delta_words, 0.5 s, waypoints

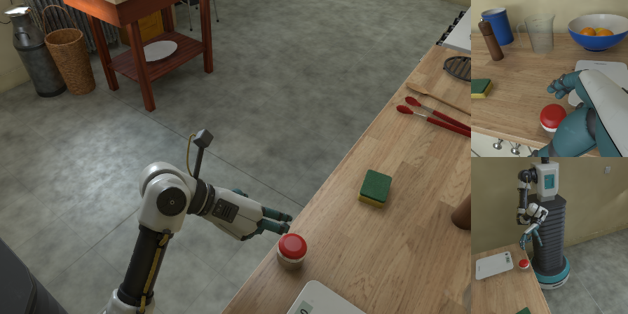R 57 578 415, 49 72 49, 76 -8 -64, 91, tips 15 -6 124, 23 100 125, 6 100 125, -10 40 66, -21 39 59. Camera 728, 0 72 70, 100 0 0

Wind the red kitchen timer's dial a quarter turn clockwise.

R right 30 down 43 near 56 tipaway 7 cw 12 tipright 2 close 1t500501500i501500500m500500500r500500500l500500500
